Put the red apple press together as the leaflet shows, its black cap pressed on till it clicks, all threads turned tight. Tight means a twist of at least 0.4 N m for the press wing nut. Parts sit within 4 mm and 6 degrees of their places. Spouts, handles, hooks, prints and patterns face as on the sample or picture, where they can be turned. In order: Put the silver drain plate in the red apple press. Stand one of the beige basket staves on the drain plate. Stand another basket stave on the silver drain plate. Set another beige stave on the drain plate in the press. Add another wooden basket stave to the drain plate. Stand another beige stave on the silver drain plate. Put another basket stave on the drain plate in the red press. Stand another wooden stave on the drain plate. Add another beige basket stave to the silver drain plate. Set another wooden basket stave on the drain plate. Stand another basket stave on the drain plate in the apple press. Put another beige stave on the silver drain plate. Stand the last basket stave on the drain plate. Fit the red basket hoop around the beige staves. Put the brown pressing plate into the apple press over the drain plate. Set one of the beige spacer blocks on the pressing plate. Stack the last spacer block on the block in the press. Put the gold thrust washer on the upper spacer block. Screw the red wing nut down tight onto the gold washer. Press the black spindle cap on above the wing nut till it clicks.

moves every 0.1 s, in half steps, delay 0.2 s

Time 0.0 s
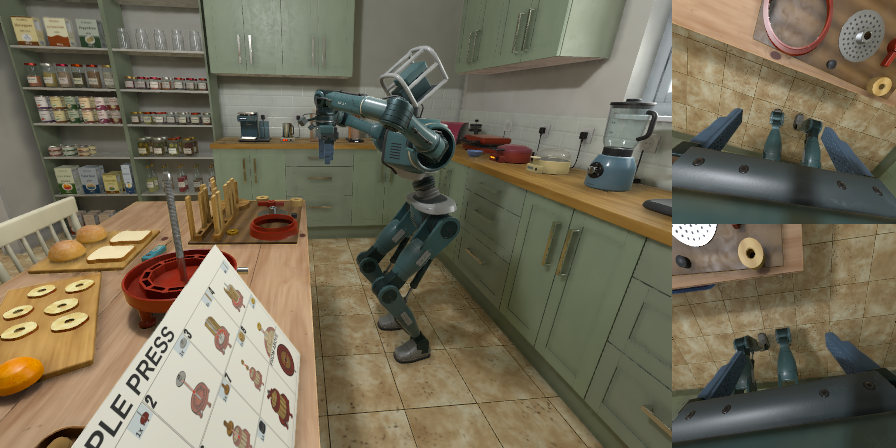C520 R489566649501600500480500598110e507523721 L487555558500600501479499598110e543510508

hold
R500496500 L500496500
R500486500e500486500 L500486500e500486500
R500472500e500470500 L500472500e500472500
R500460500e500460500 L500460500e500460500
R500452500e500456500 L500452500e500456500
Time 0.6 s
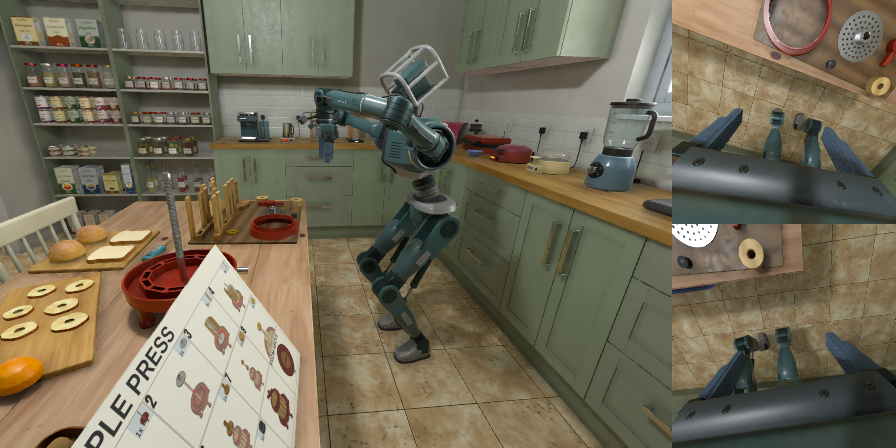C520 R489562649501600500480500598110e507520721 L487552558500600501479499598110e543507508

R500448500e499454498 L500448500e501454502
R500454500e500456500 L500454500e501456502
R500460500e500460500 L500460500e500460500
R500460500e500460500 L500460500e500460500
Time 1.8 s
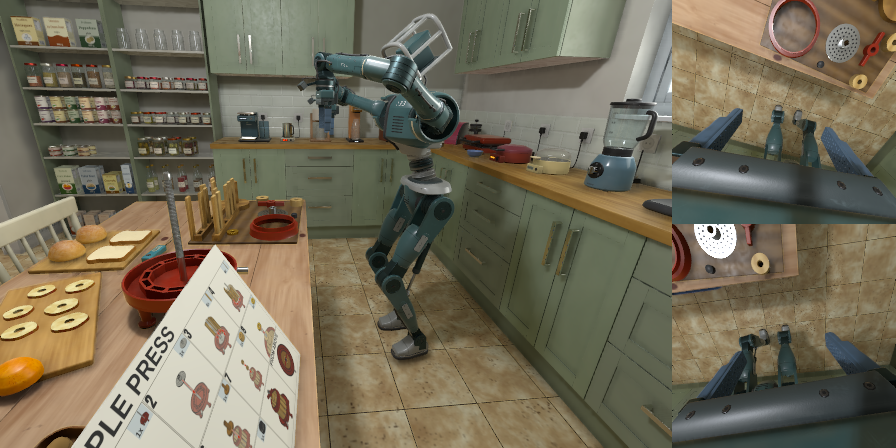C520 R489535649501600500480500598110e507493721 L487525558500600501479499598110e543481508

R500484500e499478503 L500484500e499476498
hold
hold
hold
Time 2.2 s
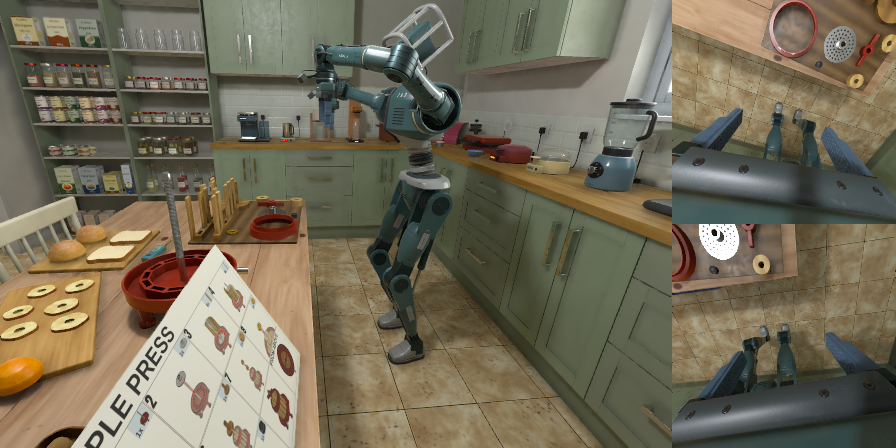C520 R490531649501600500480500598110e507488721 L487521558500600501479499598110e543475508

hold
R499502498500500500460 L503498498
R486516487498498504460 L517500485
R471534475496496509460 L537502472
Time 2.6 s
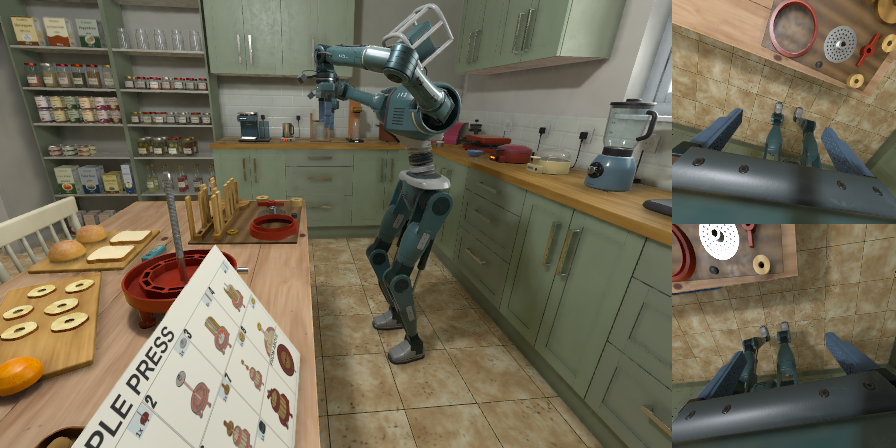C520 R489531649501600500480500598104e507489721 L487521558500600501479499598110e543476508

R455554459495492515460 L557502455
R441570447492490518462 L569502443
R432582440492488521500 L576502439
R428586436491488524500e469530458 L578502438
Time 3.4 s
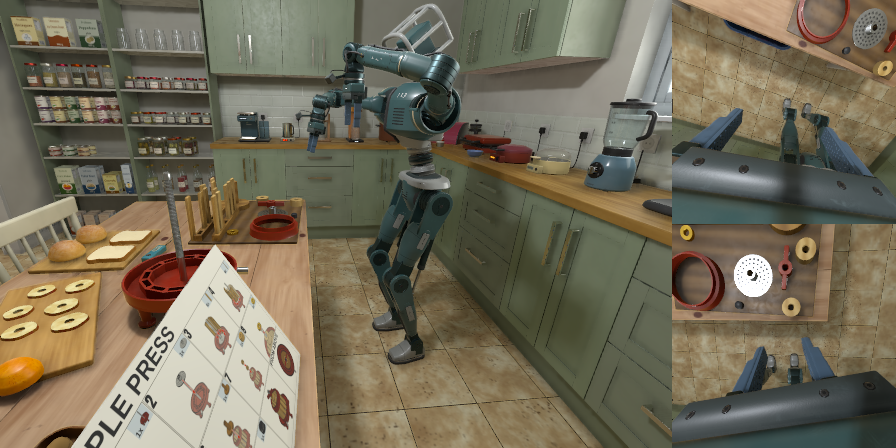C520 R463563625474596487465503594048e496501706 L517522535499600501479499598110e571485489

R427586434489488525500 L543502466
R427584434489488525500 L526500480
R426584437491488524500 L511500491
R425584435491488524500
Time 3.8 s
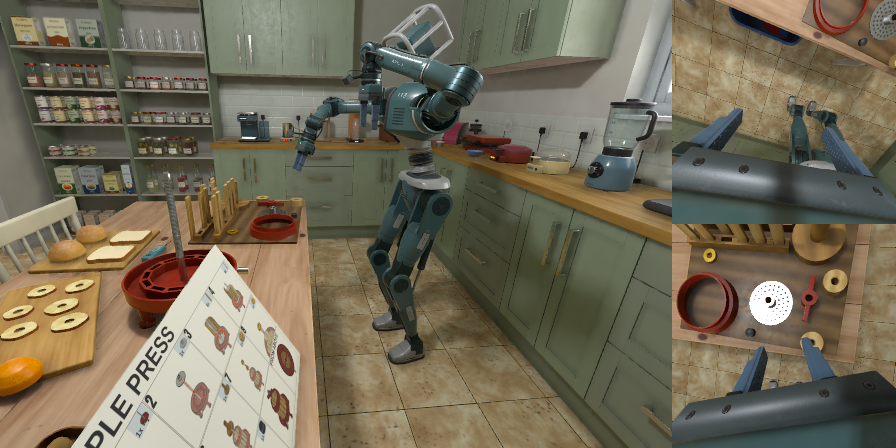C520 R449579613461590479458503591048e492512695 L525522529499600501479499598110e582491486

R427584434488488523500
R430582436490490522500
R442574448491492519500
R455562459493492516500
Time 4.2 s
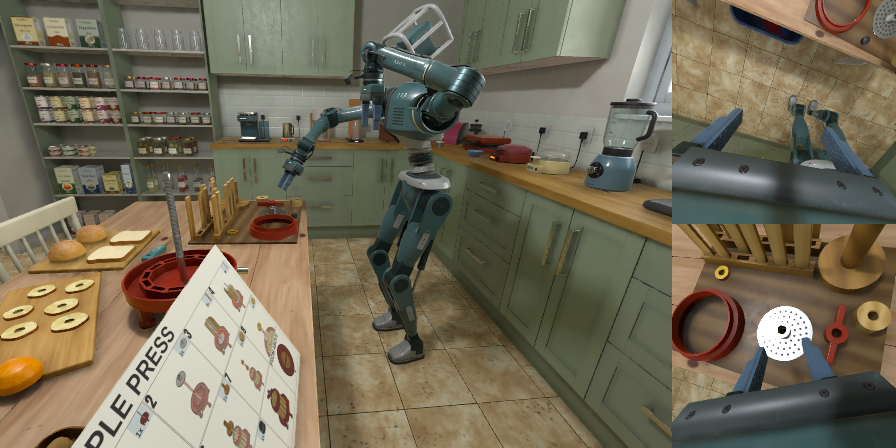C520 R433597600449581470450501587048e491525680 L525522529500600501479499598110e582491486

R472544477497496511500
R487526489499498505500
R496512498
hold
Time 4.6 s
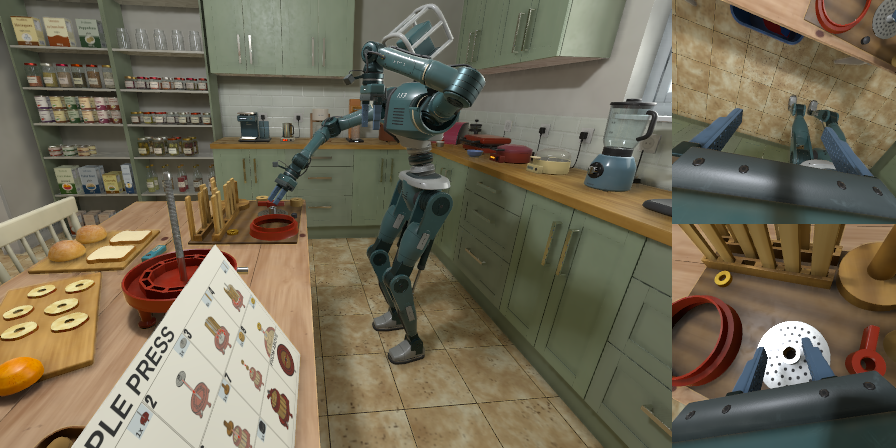C520 R427608594444576466447500585048e493533671 L525522528500600501479499598110e582491486

hold
hold
hold
R494518501
R490536503
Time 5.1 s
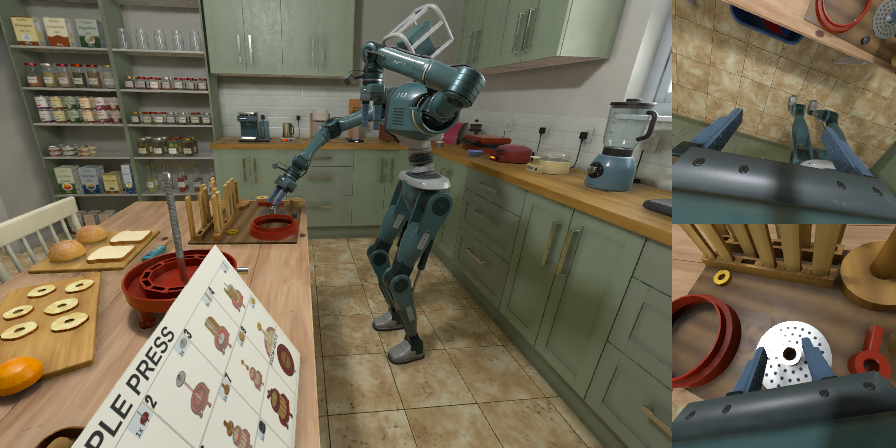C520 R427608594444576465447500585048e493534671 L525522529500600501479499598110e582491486

R495542503
R498536501
R502524499
R500512500
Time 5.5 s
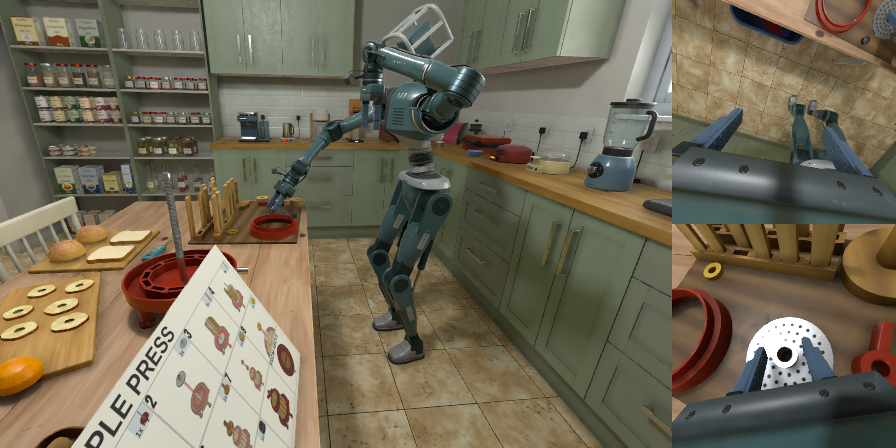C520 R426616594444576465447500585048e495538667 L525522529500600501479499598110e582491486

hold
hold
R500500500500500500460
R500500500500500500460
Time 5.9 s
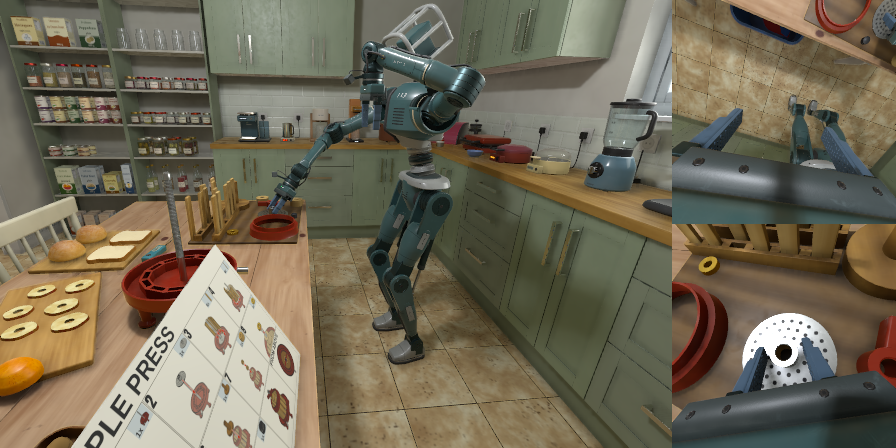C520 R426618594444576465447500585048e496539666 L525522529500600501479499598110e582491486

R498500501500500500460
R500500500500500500463
hold
R500500500
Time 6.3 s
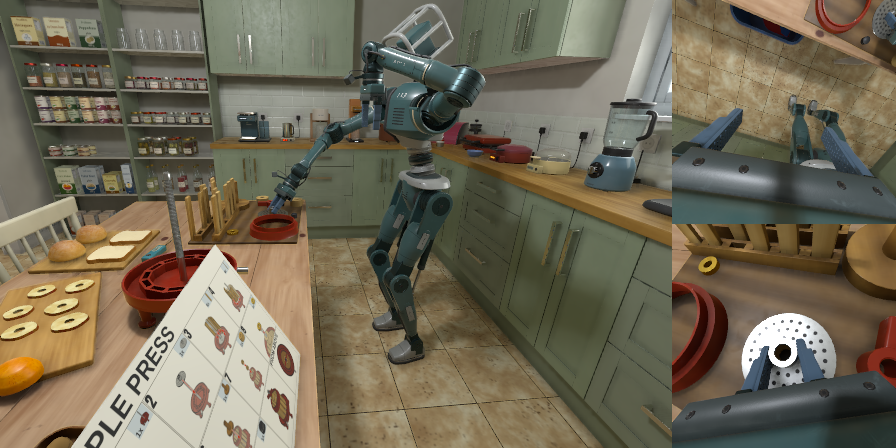C520 R426618594444576465447500585033e496539666 L525522529500600501479499598110e582491486

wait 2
R500474500
R498442501
R497406502500504500500
R496386505500506500500
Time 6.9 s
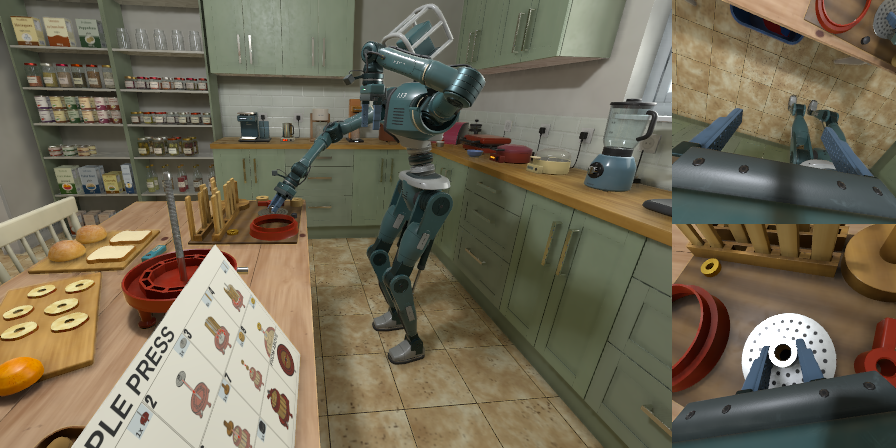C520 R426612594444576466447500585033e494536669 L525522528500600501479499598110e582491486

R494372506498508501500
R492366510498510501500
R490364511500512500500
R489364509500512500500
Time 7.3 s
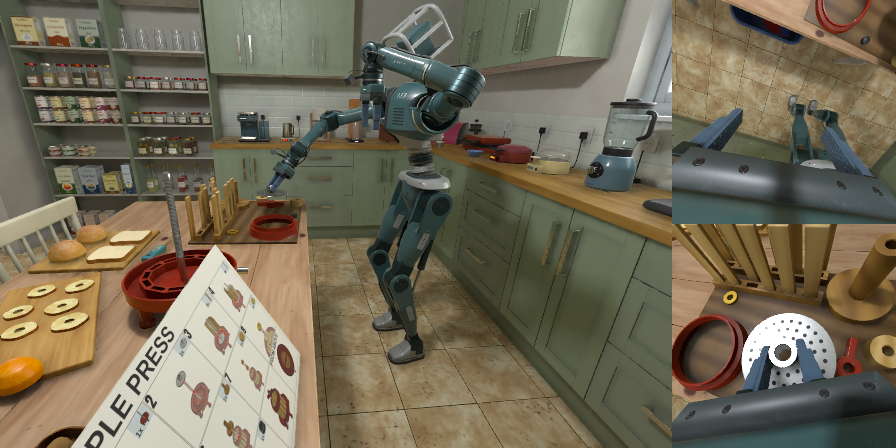C520 R425586596442575468452500588033e490522677 L525522529500600501479499598110e582491486

R491366508500512500500
R489366509501512502500
R491366508501512502500
R491370508500512500500
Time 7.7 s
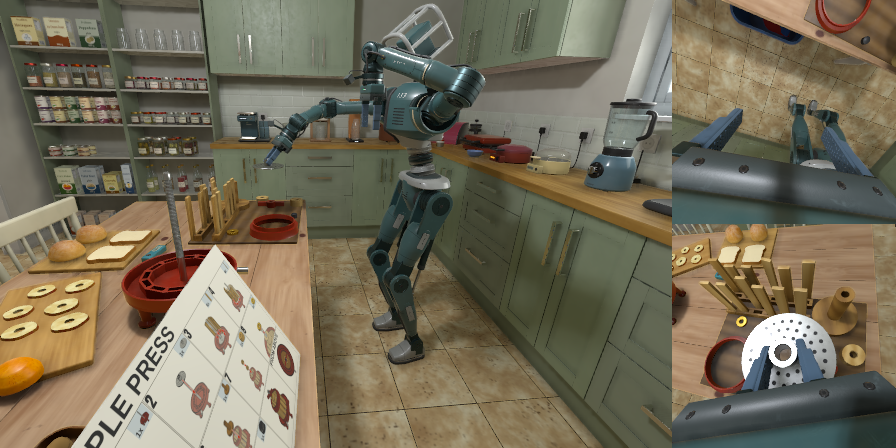C520 R423557598440575474460500592033e489506680 L525522529500600501479499598110e582491486

R491382508500512500500
R492402507501510502500
R496434505
R497462502498504501500
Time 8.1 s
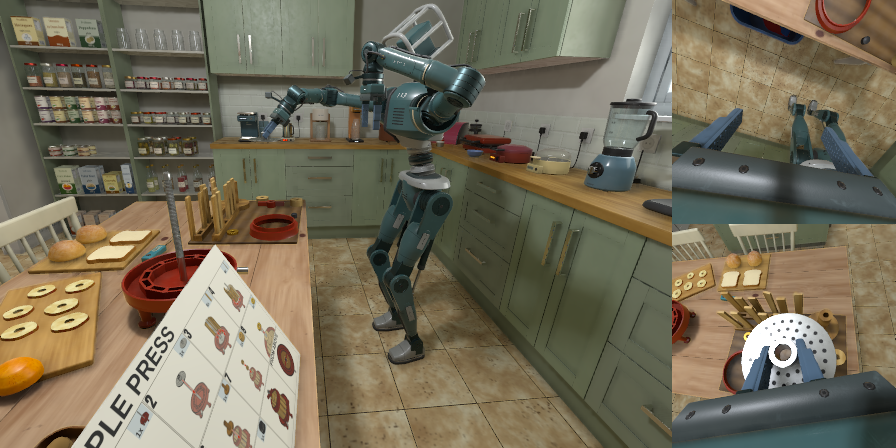C520 R421532599438575479467500595033e489494678 L525522529500600501479499598110e582491486

R497482502
hold
hold
hold
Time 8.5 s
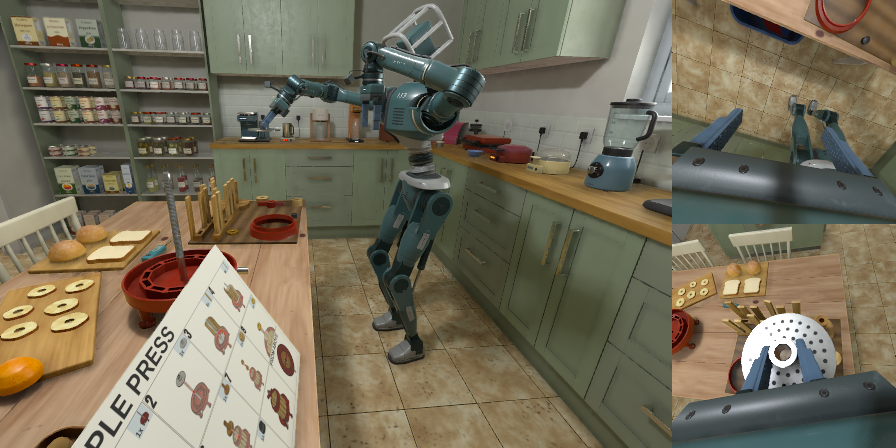C520 R421527600437575479469501595033e490492678 L525522529500600501479499598110e582491486

hold
B502503501
B504506502
R501500497 B505509503
B507511503
B509514504
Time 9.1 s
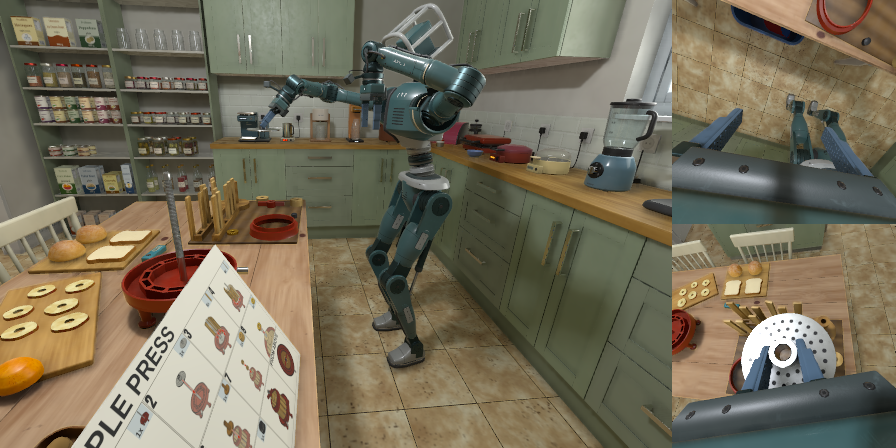C520 R420527596437575479469501595033e489492675 L525522526500600501478499598110e582491483

B510517505
B512520506
B514523506
B515525507
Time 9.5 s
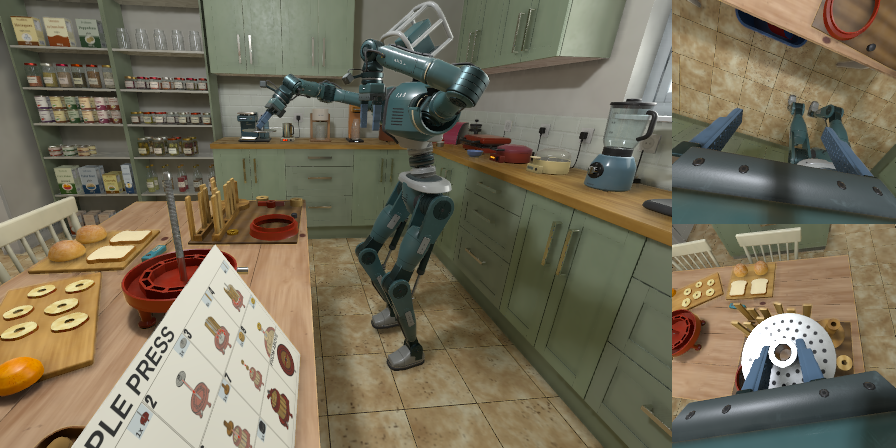C520 R418527586438575478467501594033e485492666 L523522517500600501477499597110e581491475

B516527508
B517529509
B519531509
B520533510
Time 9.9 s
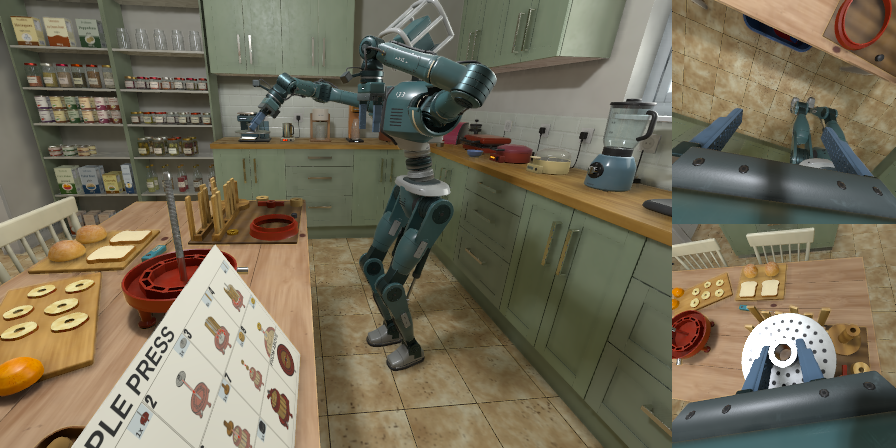C520 R414527567438575476465501594033e480492651 L521522501500600501474499597110e581491462

B521535510
B522537511
B522538511
B523538511
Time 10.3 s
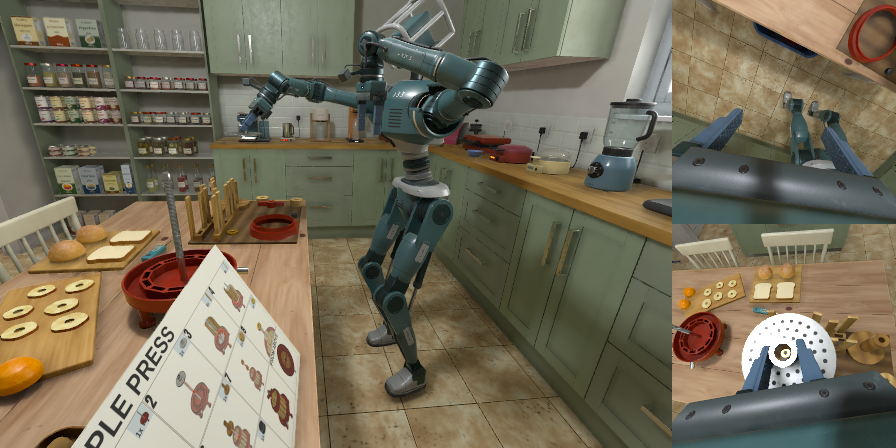C520 R410527545439575474462501592033e473492631 L519522482500600501471499596110e580491446

B524539511
B524540512
B524540512
B524541512
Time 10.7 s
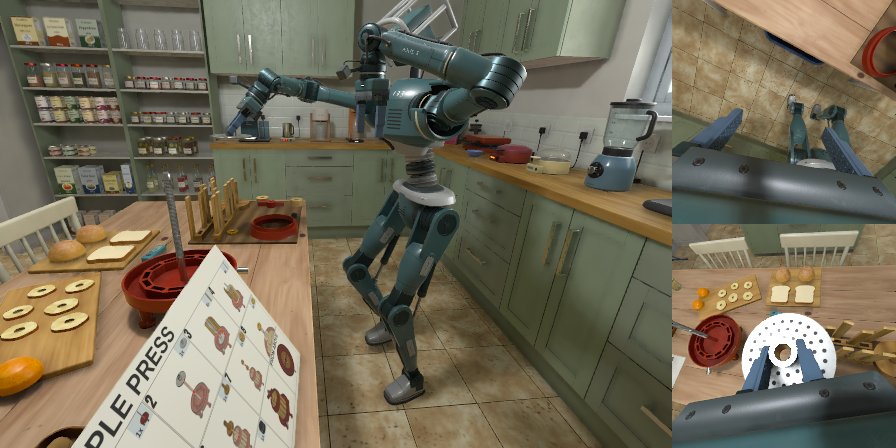C520 R407527523440575473459501591033e467492608 L518522463500600501469499595110e579491427

B524541512
B524540512
B523539511
B523539511
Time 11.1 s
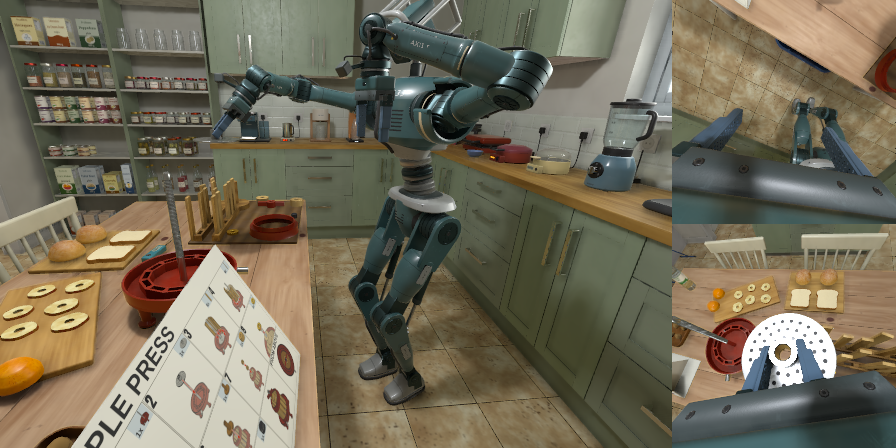C520 R404527497441575471456500590033e461492584 L517522441500600501465499594110e580491407

B523538511
B522536511
B521535511
B520534510
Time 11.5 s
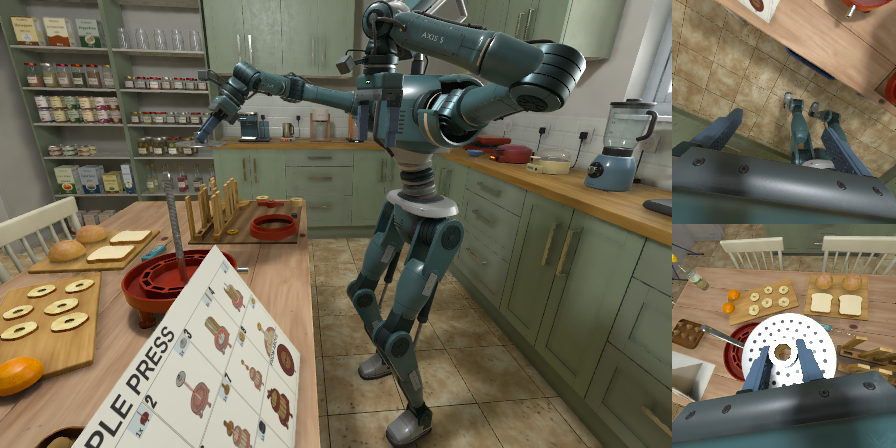C520 R402527472442575469453500588033e456492562 L517522421500600501462499593110e581491389

B519532509
B518530509
B517528508
B516526508
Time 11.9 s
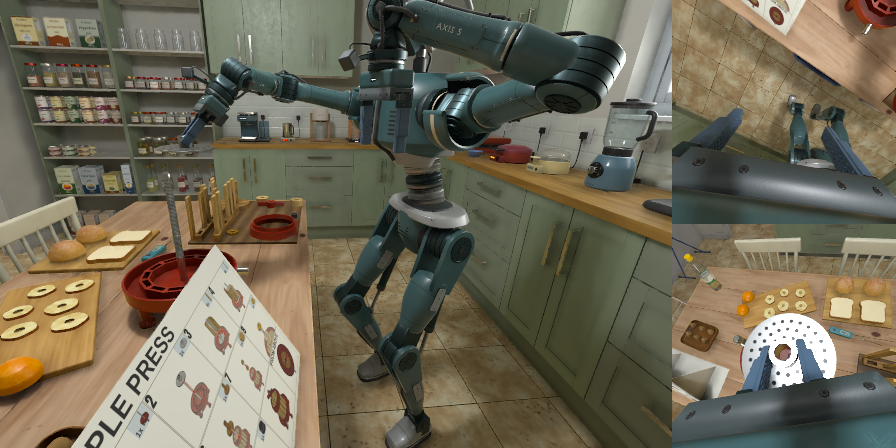C520 R401527452443575467450500587033e453492543 L517522403500600501459499591110e582491373

B514524507
B512521506
B511518505
B510515505
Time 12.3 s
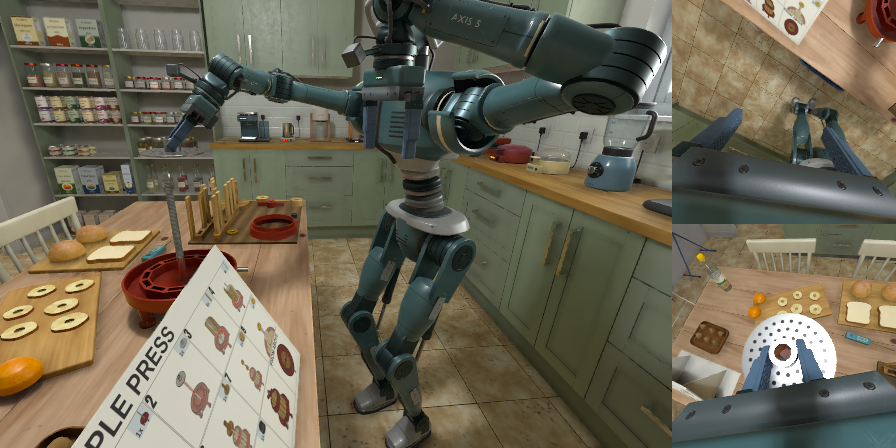C520 R401527436444575466449500586033e450492528 L518522390500600501457499590110e584491362

B508512504
B506510503
B504507502
B502504501
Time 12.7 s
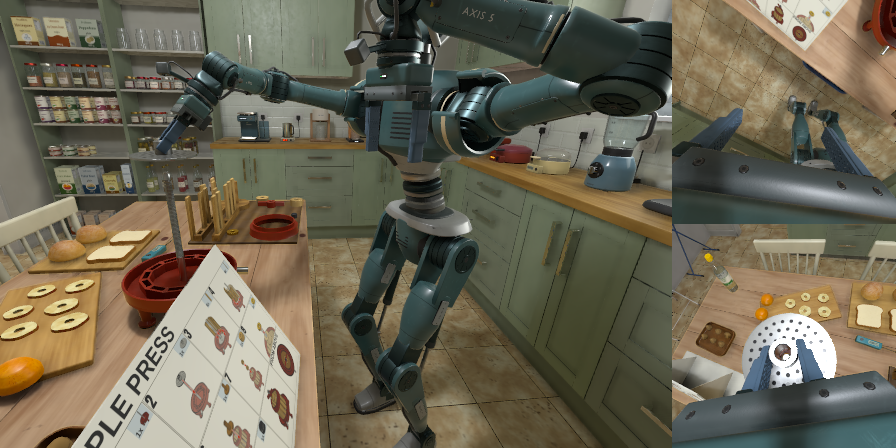C520 R401527428444575465447500585033e449492520 L518522383500600501456499590110e585491355

hold
hold
hold
hold
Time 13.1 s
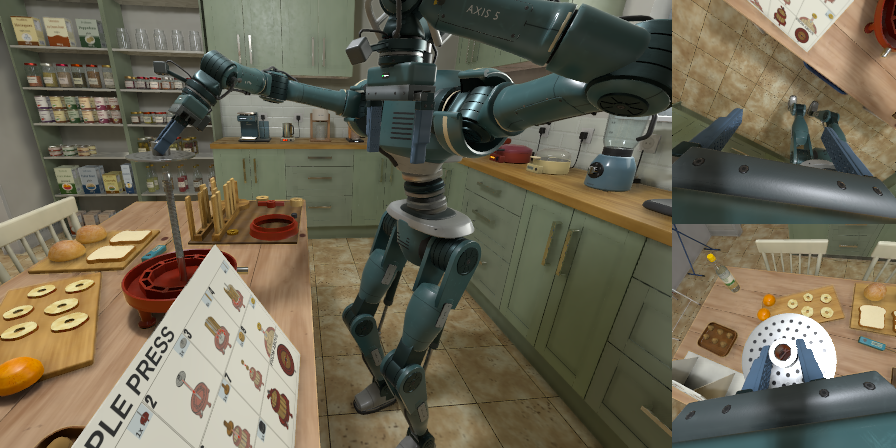C520 R401527427444575465447500585033e449492519 L519522382500600501456499590110e585491354

hold
R499508505
R499514510
R500512507
hold
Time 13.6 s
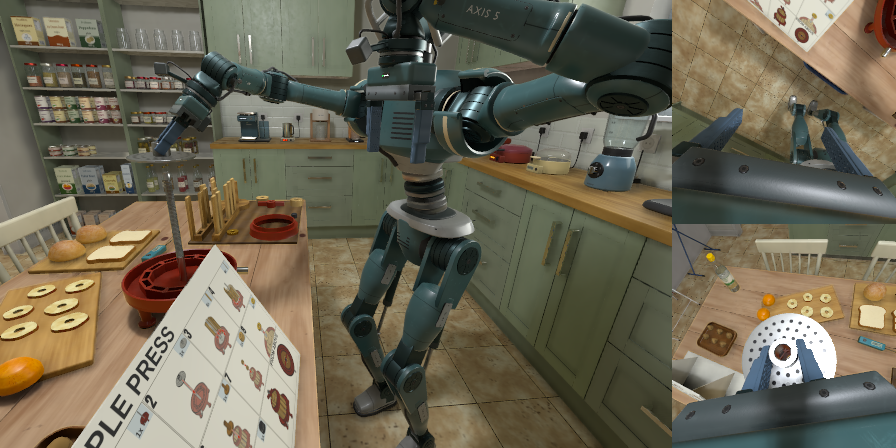C520 R401529427444575465447500585033e449493520 L519522382500600501456499590110e585491354

hold
hold
hold
R500512500
R500524500502500499500
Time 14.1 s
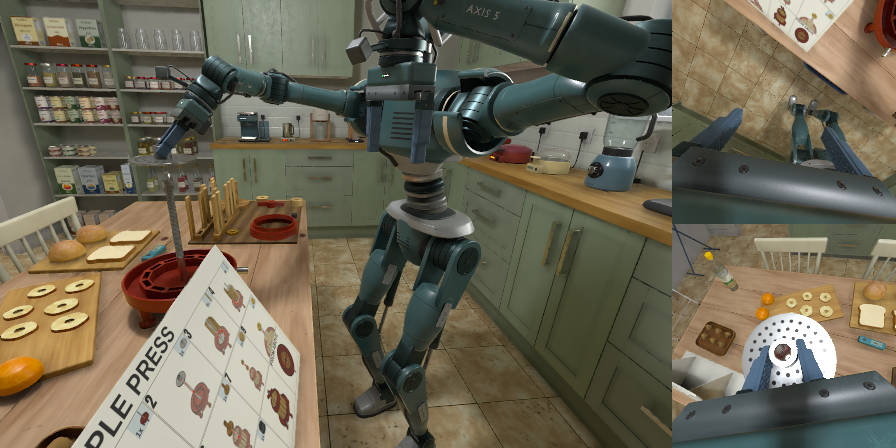C520 R401529428444575465447500585033e449493520 L519522382500600501456499590110e585491354

R500528500501498497500
R500522500
R500522500
R500522500
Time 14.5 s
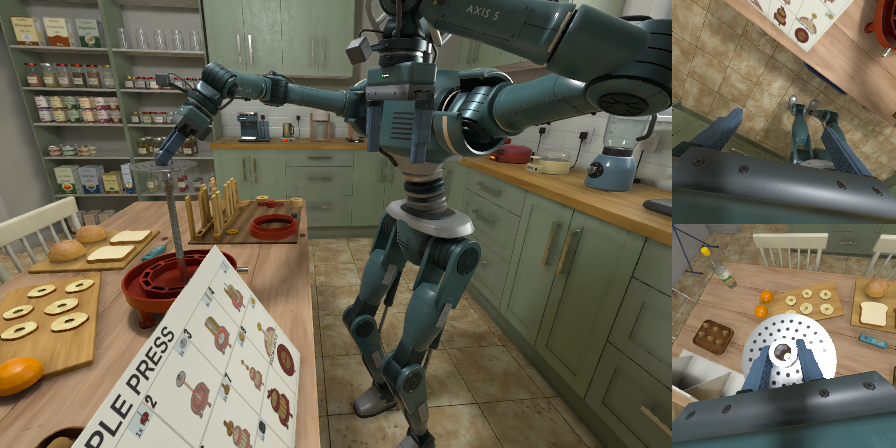C520 R400534428445576465447501585033e448495520 L519522382500600501456499590110e585491354

R502528499
R502538499
R502558499
R502576499
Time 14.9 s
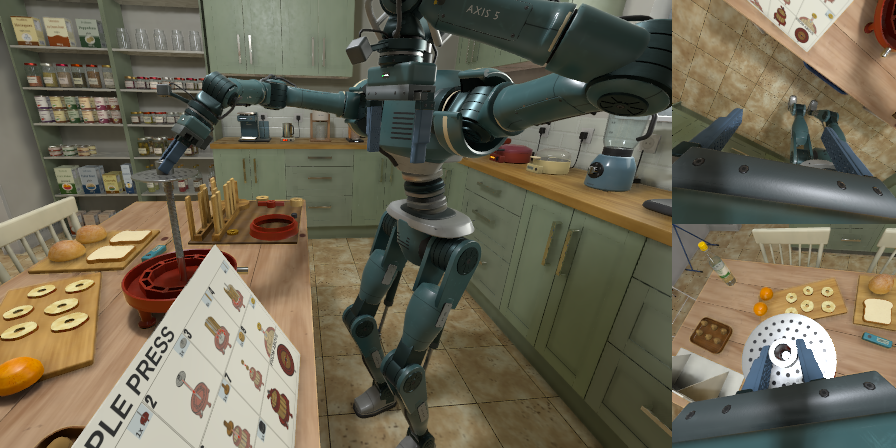C520 R401540428445576465447501585033e448498520 L519522382500600501456499590110e585491354

R502584499
R502584499
R502586499
R502586499
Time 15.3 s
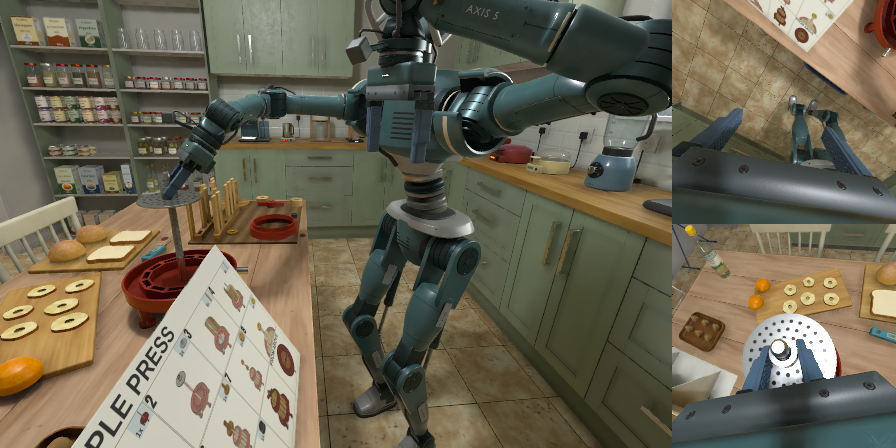C520 R400556428445576465447500585033e447507520 L519522382500600501456499590110e585491354

R502586499499500498500
R502584499
R503584498
R503586498
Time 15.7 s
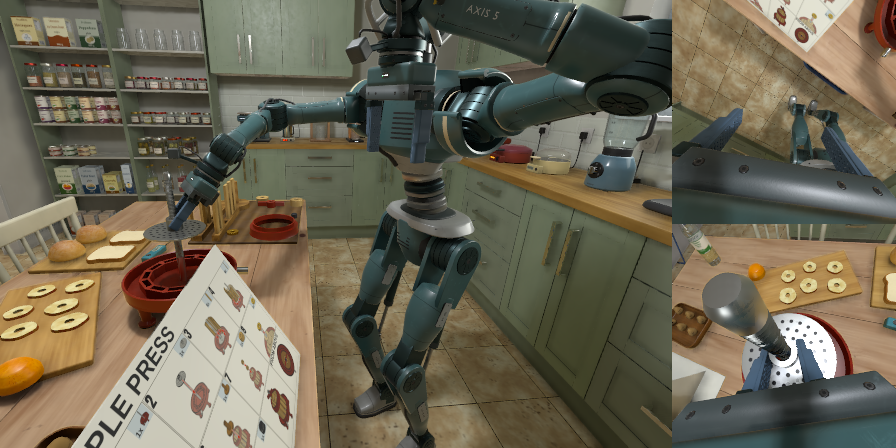C520 R400577428445576465447501585033e448516518 L519522382500600500456499590110e585491354

R503584498
R503582498
R503566498
R503548498
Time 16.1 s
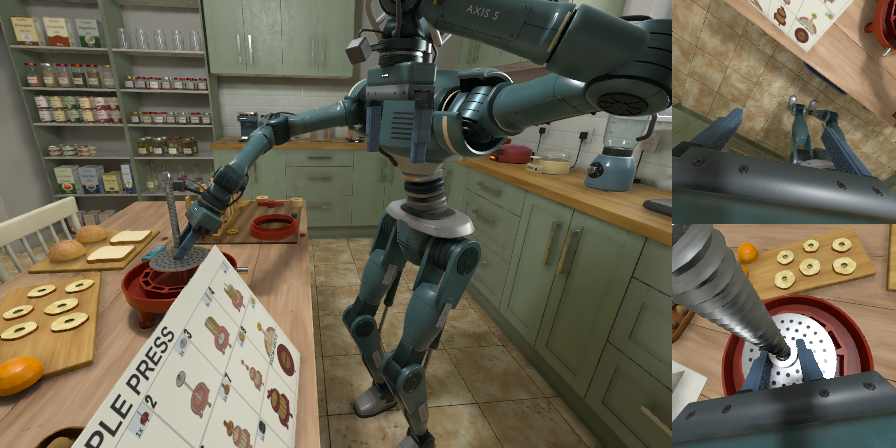C520 R400594428445576465447500585033e451526514 L519522382500600500456499590110e585491354

R503530498
R503518498
R502506496
R503502498
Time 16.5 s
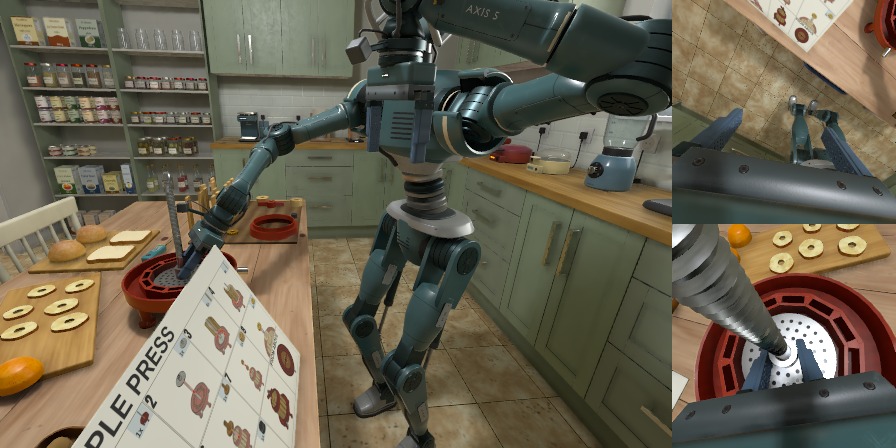C520 R400604428445576465447500585033e453531512 L519522382500600501456499590110e585491354

hold
hold
R500500500500500500500
hold
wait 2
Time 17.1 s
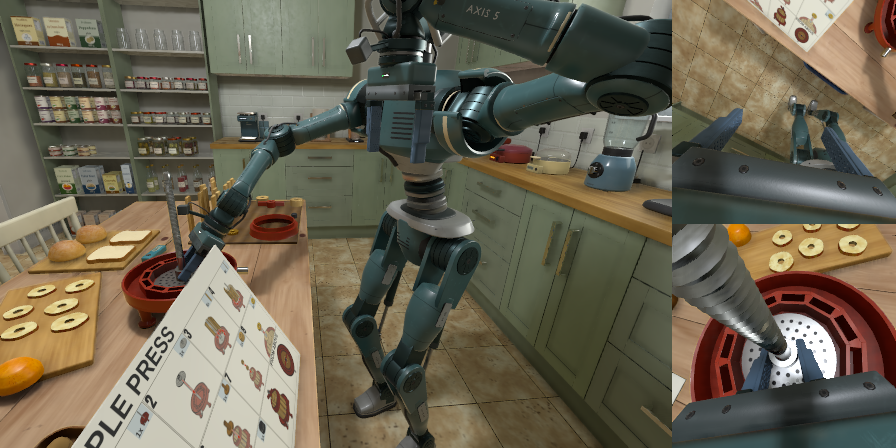C520 R400604428444575466447500585033e453531512 L519522382500600501456499590110e585491354

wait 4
R500500500500500500515
hold
hold
hold
R504496502
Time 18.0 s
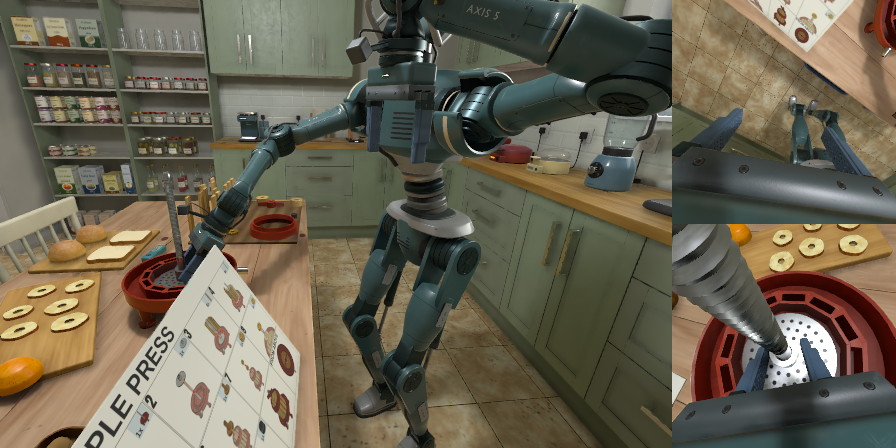C520 R400604428444575465447500585048e453531512 L519522382500600501456499590110e585491354

R518478510501500497500
R532460519
R540444530499502498500
R538440545499508498500
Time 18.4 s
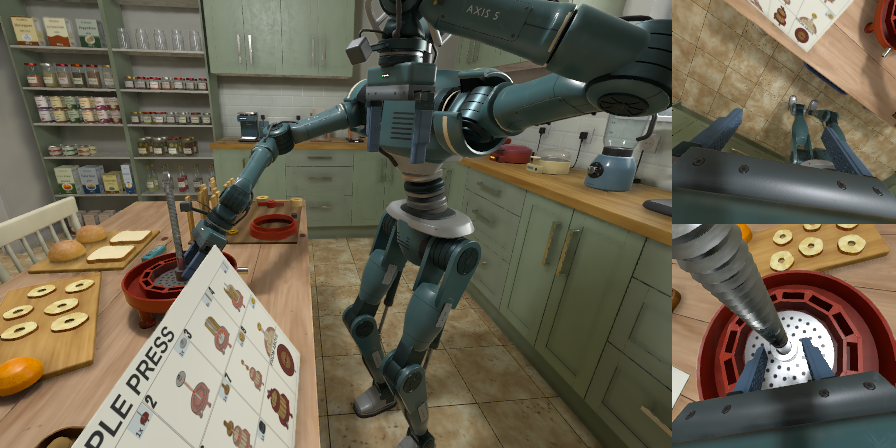C520 R404599430445576466447500585048e451528516 L519522382500600501456499590110e585491354

R511450570501526497500
R487466596501542495500
R472474611501552495500
R466476617503558494500
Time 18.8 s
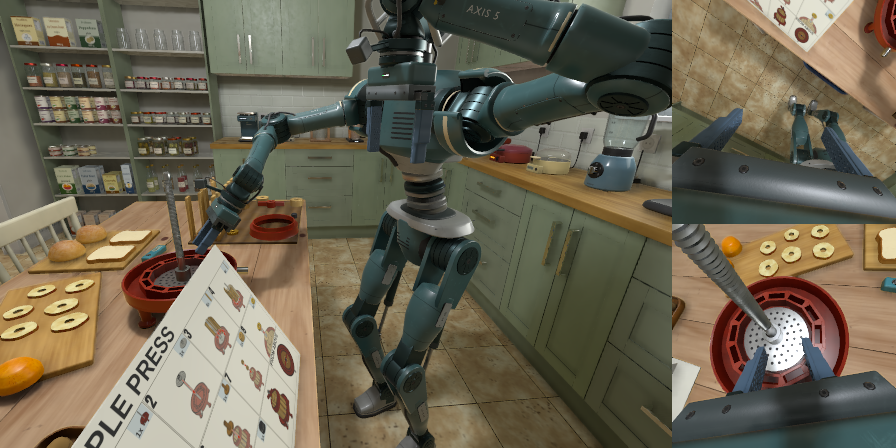C520 R407589444441577475463501593048e448522529 L519522382500600501456499590110e585491354

R466478617502560492500
R467478619500560493500
R468480620500558493500
R468478620500558493473
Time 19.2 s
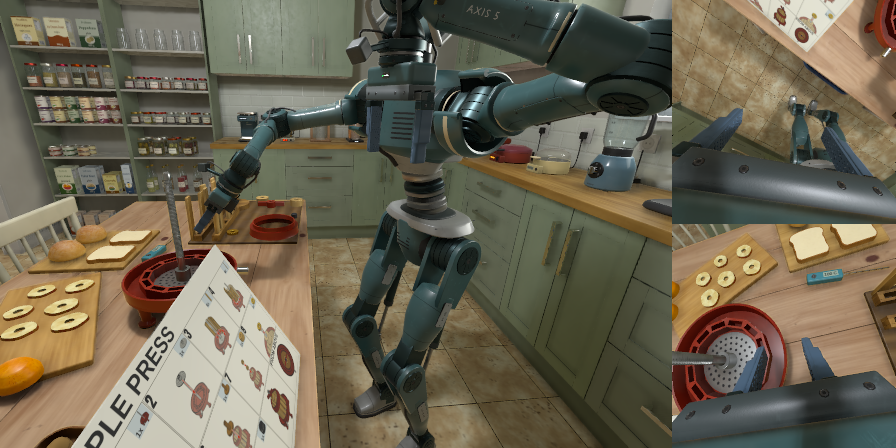C520 R401584469440580502505501600048e448519539 L519522382500600501456499590110e585491354

R471478617499558494500
R471476617497558495500
R473478616497558495500
R474478615499558494500
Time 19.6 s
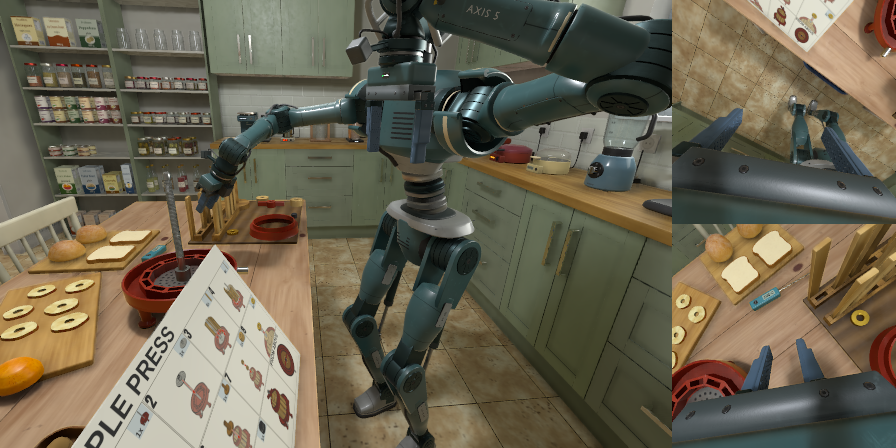C520 R394579495450583525546501589025e449517550 L519522382500600501456499590110e585491354

R475480612499558494500
R473482613497558495500
R474488615496558498500
R475494612495558499500
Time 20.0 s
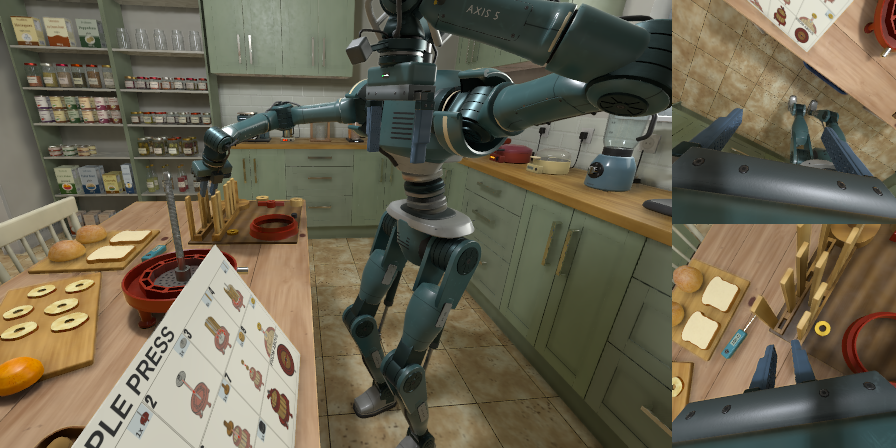C520 R389575519469586541580500561021e451515557 L519522382500600501456499590110e585491354

R475498612495558499500
R477500606495556499500
R479504595495548499500
R484512576497538499500
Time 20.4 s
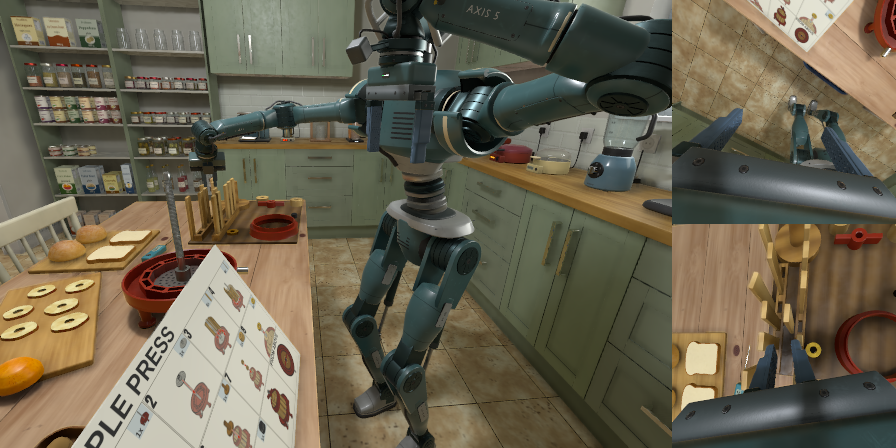C520 R384574543489588546598501522021e452515560 L519522382500600501456499590110e585491354

R490520546499524498500
R494520517500510500500
R498512504
hold
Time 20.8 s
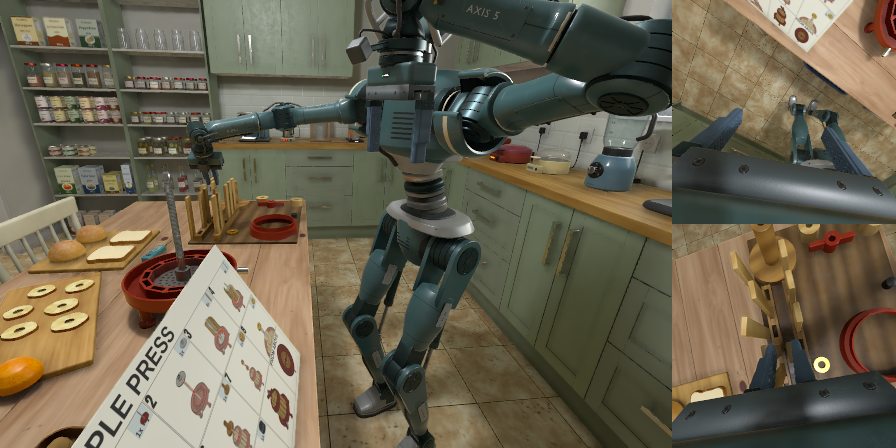C520 R382578554500589545600500502021e451516557 L519522382500600501456499590110e585491354

hold
hold
hold
R508516498500498500500
R516532495
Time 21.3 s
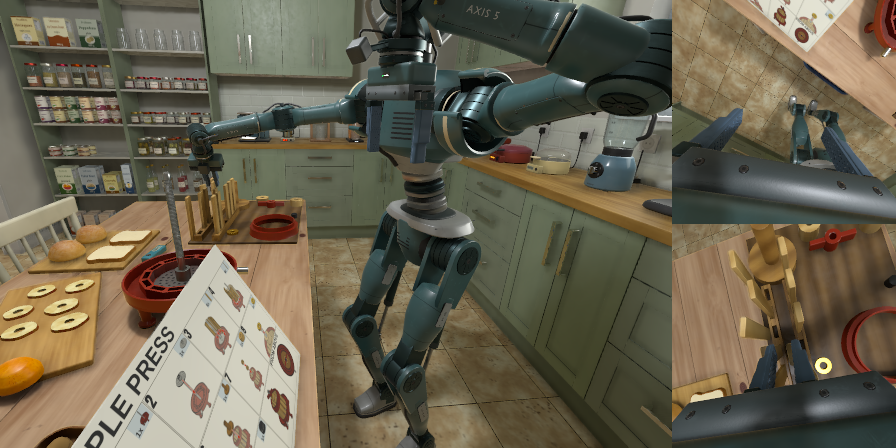C520 R382578554499589545600500502021e451517558 L519522382500600501456499590110e585491354

R512540497500498500500
R503538498
R500528500
R500514500
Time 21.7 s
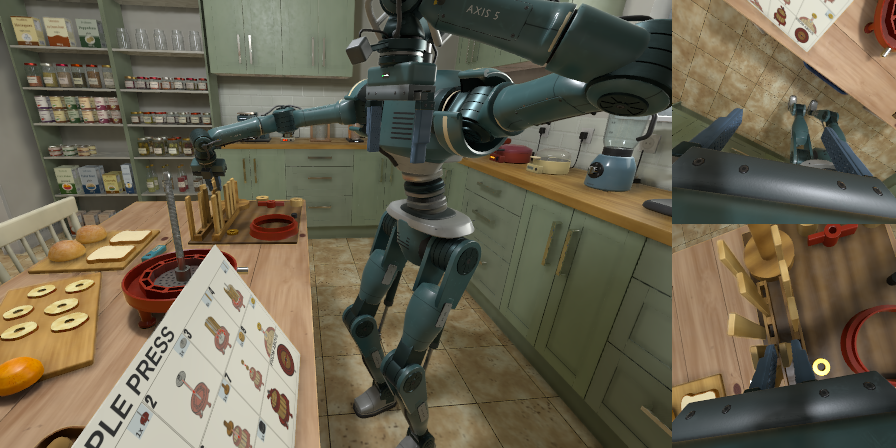C520 R384585554498589546600500503021e452520559 L519522382500600501456499590110e585491354

hold
hold
R500500500500500500479
hold
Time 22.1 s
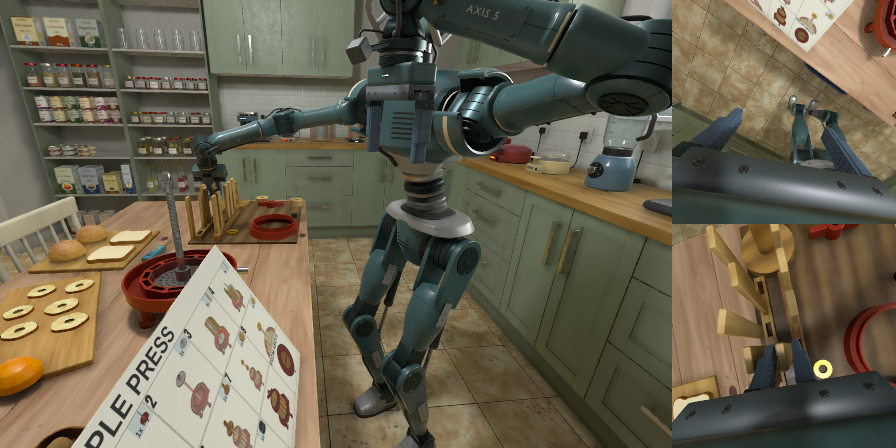C520 R384587554498589545600500503021e452520558 L519522382500600501456499590110e585491354

hold
hold
hold
hold
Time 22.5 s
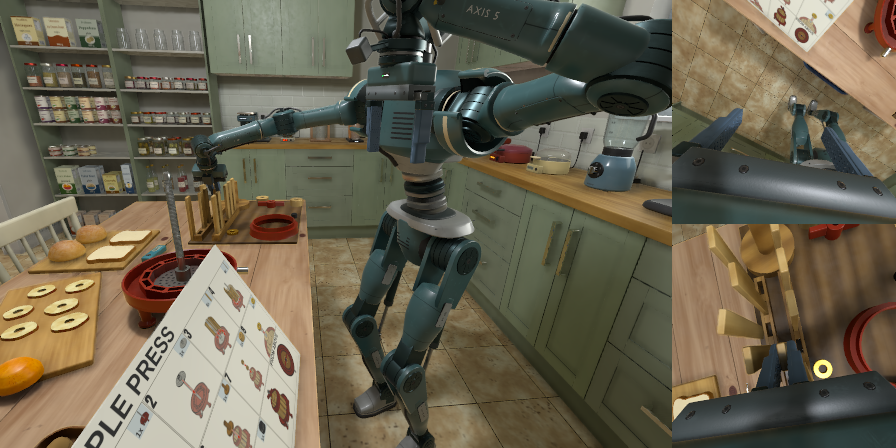C520 R384587554498589545600500503009e452520558 L519522382500600501456499590110e585491354

R500476500
R500450500
R500422500
R500404500
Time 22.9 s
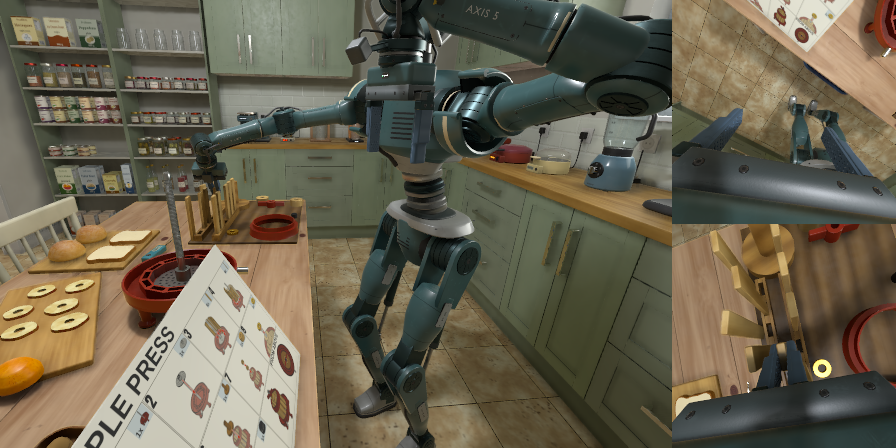C520 R384582554498589545600500504009e452518560 L519522382500600501456499590110e585491354

R498386501
R500374500
R501368497
R500376488502494499500
